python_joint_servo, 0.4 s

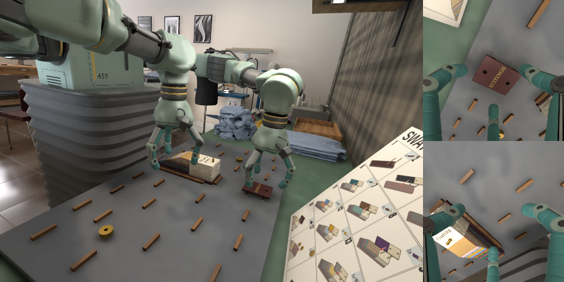R joints 96 30 -102 118 -119 95 40, 417 -99 111, 0 0 -100, -94 -34 -1, 92, tips 0 -54 147, 47 27 146, -47 27 146. L joints 86 -1 -98 41 -117 99 -108, 632 19 64, -1 0 -100, -50 -87 1, 84, tips 0 50 147, 43 -25 146, -43 -25 147. Torso joints 347. Base. Camera 693 -482 330, -39 86 -34, 90 44 8
right.servo_j([1.673, 0.516, -1.774, 2.064, -2.078, 1.666, 0.690])
right.gripper.move(0.092)
right.move_thumb(0.000, -0.054, 0.147)
right.move_index(0.047, 0.027, 0.146)
right.move_middle(-0.047, 0.027, 0.146)
left.servo_j([1.500, -0.015, -1.705, 0.716, -2.040, 1.722, -1.890])
left.gripper.move(0.084)
left.move_thumb(0.000, 0.050, 0.147)
left.move_index(0.043, -0.025, 0.146)
left.move_middle(-0.043, -0.025, 0.147)
torso.move(0.347)
base.move(0.000, 0.000, 0.000)

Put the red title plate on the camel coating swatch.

right.servo_j([1.773, 0.651, -1.911, 2.138, -2.007, 1.543, -0.192])
right.gripper.move(0.093)
left.servo_j([1.478, -0.020, -1.705, 0.702, -2.043, 1.695, -1.884])
left.move_middle(-0.044, -0.025, 0.147)
